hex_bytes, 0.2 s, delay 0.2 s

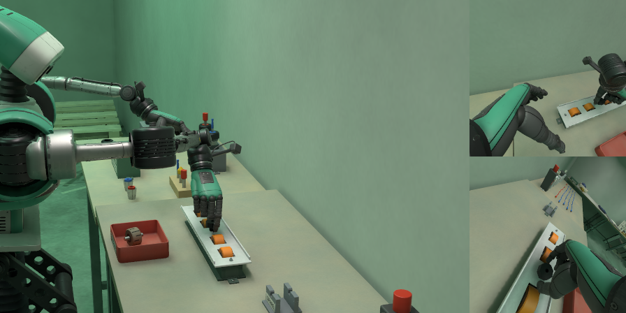R -53 722 1755, 0 100 0, 28 0 -96, 27, tips 15 17 125, 15 76 126, 6 43 71, -10 41 61, -22 40 55. L -170 604 2014, 17 77 -62, -97 2 -24, 96, tips 15 12 123, 21 -105 124, 4 -106 126, -13 -107 122, -27 -101 104. Base. Camera 796, 0 30 96, 100 -1 0

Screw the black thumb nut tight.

8068058097FB8022CBB7A80080080080080080080080080080080C8067FE7F9812800800800800800800000800800800800800800800800800800800800800800800800800800
